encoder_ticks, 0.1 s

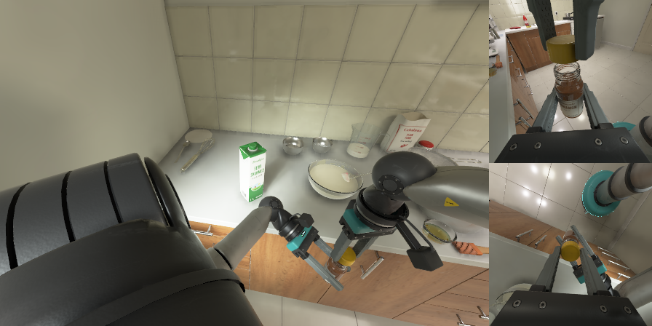R joints 97 1 -108 90 -83 72 -156, 351 100 1060, 1 0 -100, -89 45 -1, 38. L joints -2 9 13 93 80 -89 94, 356 84 967, 23 -91 -33, -97 -24 -1, 42. Torso joints 401. Camera 59 71 1462, 45 64 -62, 82 -57 0
3148,2054,817,3076,1099,2868,278,38,2030,2151,2193,3106,2955,1034,3113,42,401

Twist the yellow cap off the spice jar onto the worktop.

3148,2054,817,3070,1097,2863,307,28,2030,2151,2193,3106,2955,1034,3113,32,401
